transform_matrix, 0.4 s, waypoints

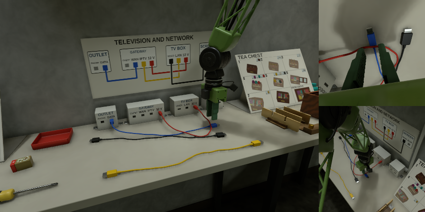R 763 -105 42, 1 0 -100, -78 63 -1, 27. Base. Camera 549 554 361, 55 -76 -35, -82 -57 -6
matrix: -0.632 -0.775 0.008 0.763 -0.775 0.632 0.000 -0.105 -0.005 -0.006 -1.000 0.042; gripper: 0.027
base: 0.000 0.000 0.000

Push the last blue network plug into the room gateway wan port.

matrix: -0.654 -0.757 0.000 0.749 -0.757 0.654 -0.001 -0.118 0.001 0.000 -1.000 0.027
